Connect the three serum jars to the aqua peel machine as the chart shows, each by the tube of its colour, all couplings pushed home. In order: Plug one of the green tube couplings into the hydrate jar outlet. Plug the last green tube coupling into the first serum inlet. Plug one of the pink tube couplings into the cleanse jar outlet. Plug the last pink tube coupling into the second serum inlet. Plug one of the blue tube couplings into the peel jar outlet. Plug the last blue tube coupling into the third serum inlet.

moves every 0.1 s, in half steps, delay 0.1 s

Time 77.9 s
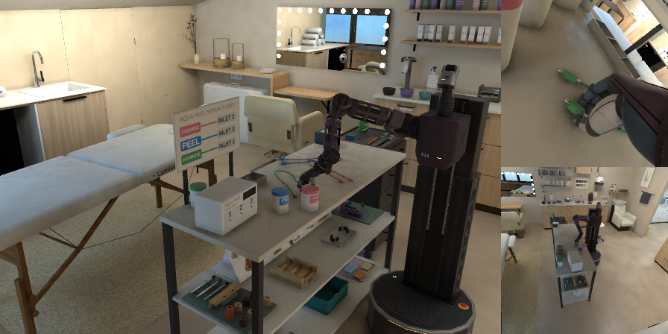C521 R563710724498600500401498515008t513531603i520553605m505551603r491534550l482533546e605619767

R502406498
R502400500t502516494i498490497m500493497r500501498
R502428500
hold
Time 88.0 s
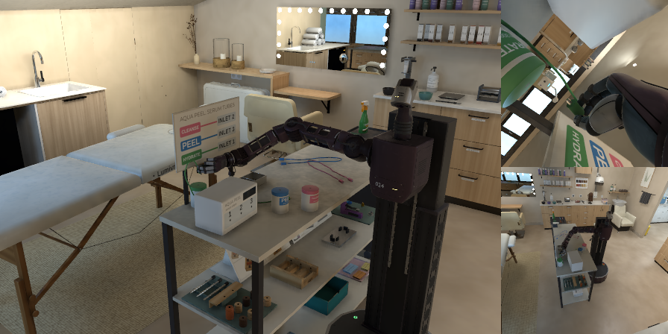C521 R446671693400502497503498400007t512531603i521552605m505549603r492536547l482535543e548638723

R496512501
R489528506
R482544506
R484548507
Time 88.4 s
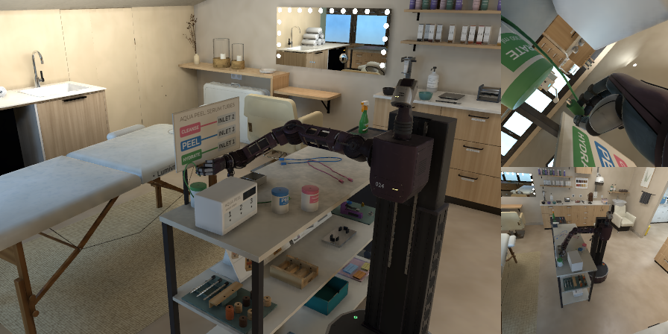C521 R443677695400502497503498400007t512531603i521552605m505549603r492536547l482535543e547643721

R491542504500500500500
R498528502
R502514498
hold
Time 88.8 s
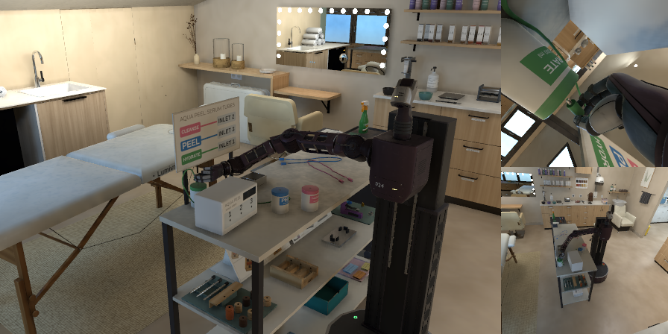C521 R442682695400502497503498400007t512531603i521552605m505549603r492536547l482535543e545649718

hold
hold
R502500500
R502502502
R502504500
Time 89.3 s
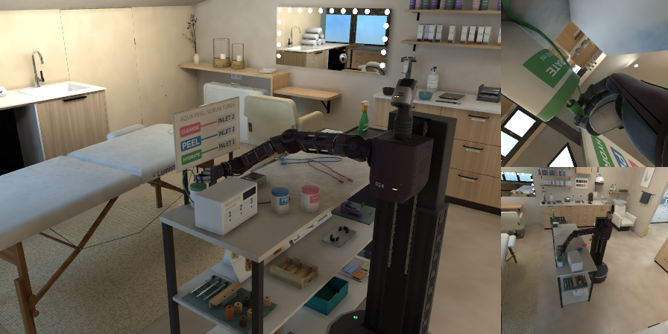C521 R442682695400502497503498400007t512531603i521552605m505549603r492536547l482535543e545650718

R502506498
R504504499
R508502500
R510498500
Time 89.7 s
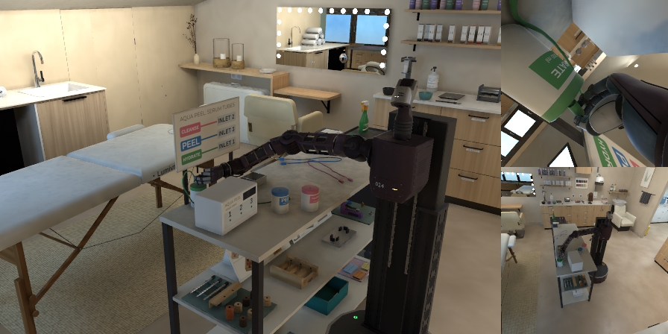C521 R443684696400502497503498400007t512531603i521552605m505549603r492536547l482535543e545650718

R512498501
R510500500
R510502500
hold
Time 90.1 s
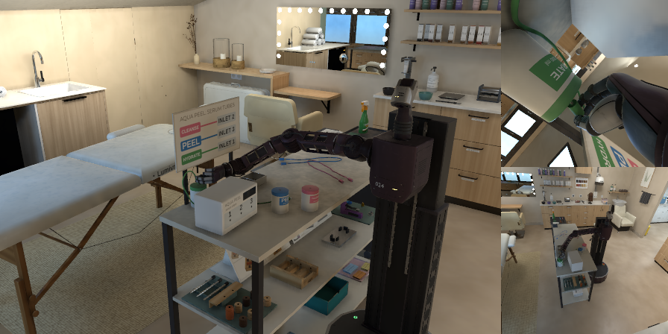C521 R444684696400502497503498400007t512531603i521552605m505549603r492536547l482535543e545649719

R506502499
hold
R504500499t503517493i498489496m500493497
hold
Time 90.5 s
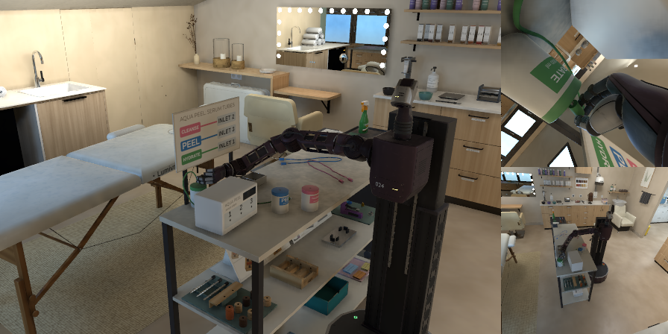C521 R445684696400502497503498400007t511531603i521552605m505549604r492536547l482535543e546648719

hold
hold
R502494498
R500490498
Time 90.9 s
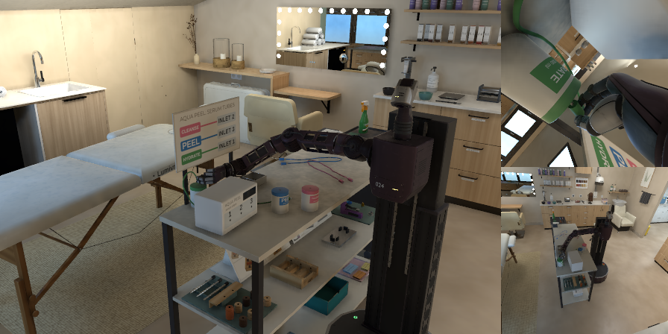C521 R445684696400502497503498400006t511531603i521552605m505549604r492536547l482535543e546648719

R487490493
R476494489
R479500491t505517493
R495504495
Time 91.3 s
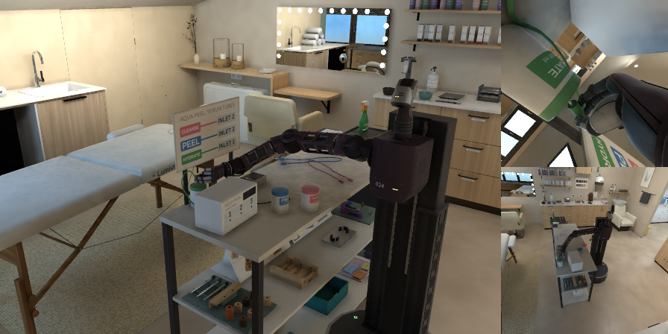C521 R441683695400502497503498400006t511531603i521552605m505549604r492536547l482535543e544652717

R504504499
R506504499
R506504499
R506506499
